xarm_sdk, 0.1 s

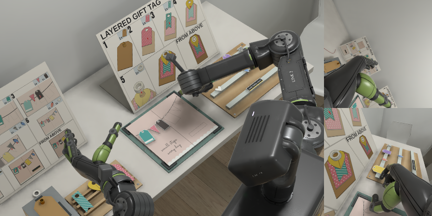R 506 -420 39, 44 -6 -90, -23 -97 -4, 28, tips 17 17 107, 16 77 108, 6 43 74, -10 40 66, -22 39 59. L 417 129 456, 52 -86 5, -83 -48 27, 96, tips 15 12 123, 21 -106 124, 4 -106 125, -13 -107 122, -28 -104 102. Base. Camera -157 639 1389, 39 -52 -76, -84 -55 -5
right.set_servo_cartesian([505.8, -420.3, 38.9, -177.2, -26.2, -14.3])
right.set_gripper_position(249)
right.move_thumb(16.6, 17.0, 107.0)
right.move_index(15.9, 76.8, 108.1)
right.move_middle(6.3, 43.5, 74.2)
right.move_ring(-10.0, 40.4, 66.1)
right.move_little(-21.6, 38.6, 59.4)
left.set_servo_cartesian([416.7, 129.4, 455.9, 78.8, -73.9, 41.8])
left.set_gripper_position(850)
left.move_thumb(15.1, 12.0, 123.1)
left.move_index(21.1, -105.6, 124.2)
left.move_middle(3.9, -106.2, 125.3)
left.move_ring(-12.6, -106.9, 121.5)
left.move_little(-28.1, -104.4, 102.2)
base.move(0.0, 0.0, 0.0)

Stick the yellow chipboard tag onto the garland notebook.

right.set_servo_cartesian([503.2, -466.3, 35.7, -178.8, -27.4, -14.5])
right.set_gripper_position(248)
right.move_index(15.7, 76.7, 108.1)
right.move_middle(6.3, 43.6, 73.7)
right.move_ring(-10.0, 40.4, 66.3)
right.move_little(-21.1, 38.6, 58.9)
left.set_servo_cartesian([416.7, 129.3, 455.8, 78.7, -73.9, 42.0])
